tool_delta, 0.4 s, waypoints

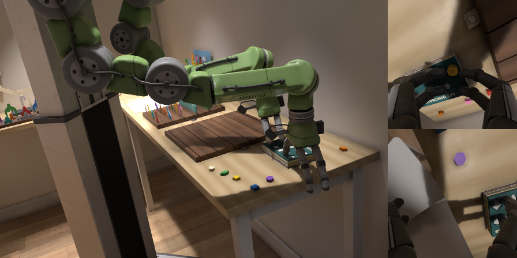R 218 454 817, 1 100 5, -5 -5 100, 126, tips 19 -94 133, 18 94 133, -18 94 133, -18 -94 134. L 190 436 1011, 14 99 -2, 15 0 99, 22, tips 19 19 130, 18 -19 131, -18 -18 131, -18 18 131. Base. Camera 454, -5 34 94, 99 16 0

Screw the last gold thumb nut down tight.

R504497510506501500500t500500500i500488507m500492506r500500500 L507515500485500392501t500500500i500500500m500500500r500500500 B500500500
